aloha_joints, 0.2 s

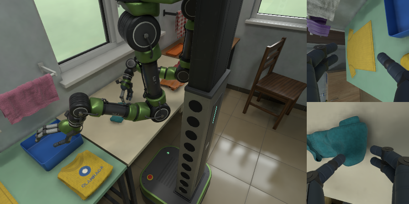R joints -19 -3 101 51 -87 103, 407 17 217, -3 21 -98, 15 -97 -21, 44, tips 0 -31 146, 12 30 147, -12 30 147. L joints 58 -15 134 10 -96 2, 334 562 387, 57 69 -44, -14 -45 -88, 70, tips 0 44 146, 12 -44 147, -12 -43 147. Torso joints 658. Base. Camera -326 715 979, 46 -64 -62, -82 -57 -3
[1.018, -0.266, 2.346, 0.173, -1.672, 0.027, 0.56, 0.000, 0.044, 0.146, 0.012, -0.044, 0.147, -0.012, -0.043, 0.147, -0.339, -0.046, 1.758, 0.892, -1.512, 1.791, 0.35, 0.000, -0.031, 0.146, 0.012, 0.030, 0.147, -0.012, 0.030, 0.147, 0.658, 0.000, 0.000, 0.000]

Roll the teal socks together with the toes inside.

[1.017, -0.266, 2.347, 0.173, -1.671, 0.028, 0.56, 0.000, 0.044, 0.145, 0.012, -0.044, 0.147, -0.012, -0.044, 0.147, -0.335, -0.048, 1.761, 0.892, -1.517, 1.790, 0.35, 0.000, -0.031, 0.146, 0.012, 0.030, 0.147, -0.012, 0.030, 0.147, 0.658, 0.000, 0.000, 0.000]
